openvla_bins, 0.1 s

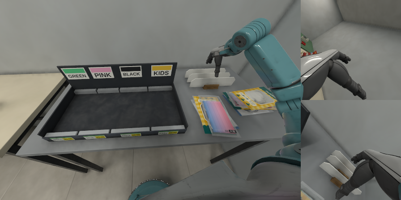R 334 -174 539, 16 60 79, 0 -80 61, 96, tips 15 -12 123, 21 106 124, 4 106 125. L -320 -79 -196, 18 -87 46, 96 25 10, 96, tips 15 12 123, 21 -106 124, 4 -106 125. Base. Head -20 48. Camera 462, 0 -67 -74

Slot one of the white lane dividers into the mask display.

138 126 131 125 140 115 255 128 128 128 128 128 128 128 128 128 128 128 128 128 128 128 255 128 128 128 128 128 128 128 128 128 128 128 128 128 128
